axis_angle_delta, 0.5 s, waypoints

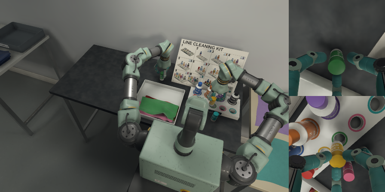R 507 -117 113, 7 0 -100, -97 -24 -7, 24, tips 0 -19 145, 18 10 146, -19 10 146. L 660 245 62, 13 5 -99, 85 -52 8, 41, tips 0 29 146, 25 -15 146, -25 -14 146. Base. Camera -291 33 946, 61 22 -76, 35 -94 0

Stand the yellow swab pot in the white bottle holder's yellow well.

right position: 0.9 4.5 -1.4; rotation: 0.02 -0.17 -0.99 0.9; gripper: 1.0; thumb: 0.0 0.7 -0.3; index: -1.6 -0.3 -0.7; middle: 1.6 -0.4 -0.7
left position: 0.0 0.0 -0.5; rotation: -0.09 0.28 -0.95 0.4; gripper: 4.2; thumb: 0.0 0.0 0.0; index: 0.1 -0.1 0.0; middle: 0.0 0.0 0.0
base: 0.0 -0.1 0.0
